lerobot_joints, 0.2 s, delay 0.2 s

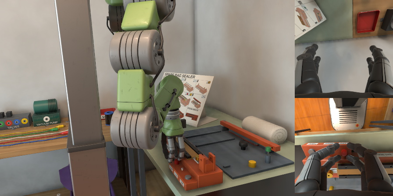R joints -54 -40 16 127 134 127 100, 178 -63 63, 2 1 -100, 1 100 1, 17, tips 18 -18 146, 18 15 147, -18 14 146, -18 -15 146. L joints 80 23 61 37 129 136 42, 184 770 328, 5 25 -97, -99 12 -2, 126, tips 18 74 147, 18 -74 147, -18 -74 147, -18 74 147. Torso joints 812. Base. Camera -116 -852 472, 25 94 -22, 96 -27 -6
{"right_j1.pos": -54.4, "right_j2.pos": -40.3, "right_j3.pos": 15.9, "right_j4.pos": 127.2, "right_j5.pos": 134.2, "right_j6.pos": 127.4, "right_j7.pos": 99.7, "right_grip.pos": 14, "right_thumb_x.pos": 18.4, "right_thumb_y.pos": -17.7, "right_thumb_z.pos": 146.4, "right_index_x.pos": 18.4, "right_index_y.pos": 15.4, "right_index_z.pos": 146.7, "right_middle_x.pos": -18.4, "right_middle_y.pos": 13.7, "right_middle_z.pos": 145.9, "right_ring_x.pos": -18.4, "right_ring_y.pos": -15.5, "right_ring_z.pos": 145.9, "left_j1.pos": 79.8, "left_j2.pos": 23.2, "left_j3.pos": 61.2, "left_j4.pos": 37.4, "left_j5.pos": 129.1, "left_j6.pos": 136.0, "left_j7.pos": 42.2, "left_grip.pos": 100, "left_thumb_x.pos": 18.4, "left_thumb_y.pos": 74.0, "left_thumb_z.pos": 146.6, "left_index_x.pos": 18.4, "left_index_y.pos": -74.1, "left_index_z.pos": 146.5, "left_middle_x.pos": -18.4, "left_middle_y.pos": -74.1, "left_middle_z.pos": 146.5, "left_ring_x.pos": -18.4, "left_ring_y.pos": 74.1, "left_ring_z.pos": 146.5, "t1.pos": 811.5, "forward.pos": 0.0, "left.pos": 0.0, "turn_left.pos": 0.0}

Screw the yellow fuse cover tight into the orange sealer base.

{"right_j1.pos": -40.4, "right_j2.pos": -44.4, "right_j3.pos": 15.9, "right_j4.pos": 135.4, "right_j5.pos": 139.2, "right_j6.pos": 116.8, "right_j7.pos": 90.3, "right_grip.pos": 27, "right_thumb_x.pos": 18.4, "right_thumb_y.pos": -25.3, "right_thumb_z.pos": 146.2, "right_index_x.pos": 18.4, "right_index_y.pos": 25.1, "right_index_z.pos": 146.8, "right_middle_x.pos": -18.4, "right_middle_y.pos": 24.6, "right_middle_z.pos": 146.2, "right_ring_x.pos": -18.4, "right_ring_y.pos": -25.5, "right_ring_z.pos": 146.4, "left_j1.pos": 79.8, "left_j2.pos": 23.2, "left_j3.pos": 61.0, "left_j4.pos": 37.4, "left_j5.pos": 129.1, "left_j6.pos": 135.8, "left_j7.pos": 42.3, "left_grip.pos": 100, "left_thumb_x.pos": 18.4, "left_thumb_y.pos": 74.0, "left_thumb_z.pos": 146.6, "left_index_x.pos": 18.4, "left_index_y.pos": -74.1, "left_index_z.pos": 146.5, "left_middle_x.pos": -18.4, "left_middle_y.pos": -74.1, "left_middle_z.pos": 146.5, "left_ring_x.pos": -18.4, "left_ring_y.pos": 74.1, "left_ring_z.pos": 146.5, "t1.pos": 812.5, "forward.pos": 0.0, "left.pos": -0.1, "turn_left.pos": 0.0}
